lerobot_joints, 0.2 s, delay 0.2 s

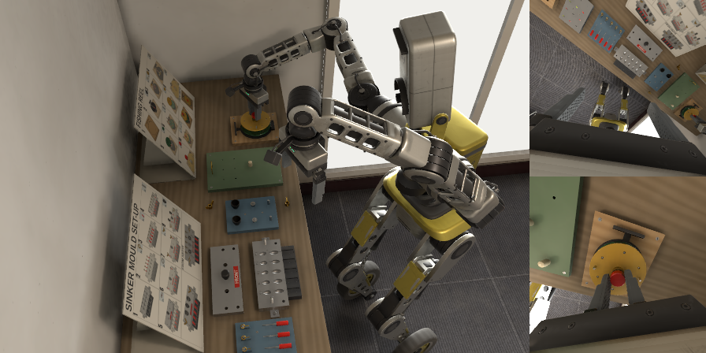R joints 68 113 -83 100 -84 75 161, 228 -587 901, 0 0 -100, 10 -99 0, 25. L joints 143 -5 -125 35 -30 115 -144, 446 40 1303, 0 0 -100, 0 -100 0, 110. Torso joints 390. Base. Camera 861 649 2166, -31 -58 -76, -86 50 -3
{"right_j1.pos": 67.8, "right_j2.pos": 112.7, "right_j3.pos": -83.3, "right_j4.pos": 99.9, "right_j5.pos": -83.8, "right_j6.pos": 75.2, "right_j7.pos": 161.1, "right_grip.pos": 23, "left_j1.pos": 143.4, "left_j2.pos": -4.7, "left_j3.pos": -125.4, "left_j4.pos": 35.1, "left_j5.pos": -29.8, "left_j6.pos": 115.1, "left_j7.pos": -143.9, "left_grip.pos": 100, "t1.pos": 389.6, "forward.pos": 0.0, "left.pos": 0.0, "turn_left.pos": 0.0}

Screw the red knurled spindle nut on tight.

{"right_j1.pos": 67.5, "right_j2.pos": 112.7, "right_j3.pos": -83.1, "right_j4.pos": 99.8, "right_j5.pos": -83.7, "right_j6.pos": 75.1, "right_j7.pos": 164.0, "right_grip.pos": 32, "left_j1.pos": 143.4, "left_j2.pos": -4.6, "left_j3.pos": -125.4, "left_j4.pos": 35.1, "left_j5.pos": -29.8, "left_j6.pos": 115.1, "left_j7.pos": -143.9, "left_grip.pos": 100, "t1.pos": 389.5, "forward.pos": 0.0, "left.pos": 0.1, "turn_left.pos": 0.0}
